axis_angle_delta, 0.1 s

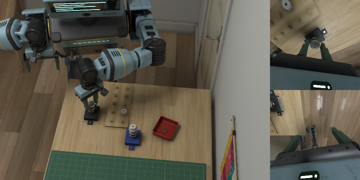R 379 -207 176, 0 0 -100, 0 -100 0, 110. L 518 -22 78, 0 1 -100, 53 -85 -1, 39. Base. Camera 1732 -6 1560, -65 9 -76, 13 99 1

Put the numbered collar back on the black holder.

left position: 0.0 0.0 0.0; rotation: 0.01 -0.06 1.00 0.2; gripper: 4.4
base: 0.0 0.0 0.0
